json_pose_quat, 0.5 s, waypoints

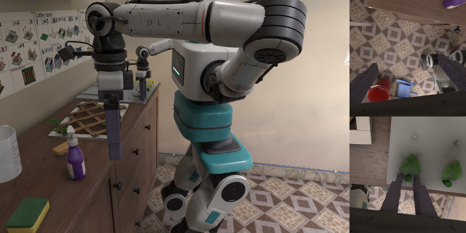R 233 -480 26, 0 0 -100, -34 -94 0, 23. L 364 346 238, 0 0 -100, 0 -100 0, 128. Base. Camera 339 860 529, -20 -89 -42, -98 20 4
{"right": {"position": [0.233, -0.480, 0.026], "rotation": [0.001, 0.985, -0.170, 0.000], "gripper": 0.023}, "left": {"position": [0.364, 0.346, 0.238], "rotation": [0.000, 1.000, 0.001, 0.000], "gripper": 0.128}, "base": [0.000, 0.000, 0.000]}

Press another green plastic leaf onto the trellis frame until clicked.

{"right": {"position": [0.233, -0.480, 0.033], "gripper": 0.000}}
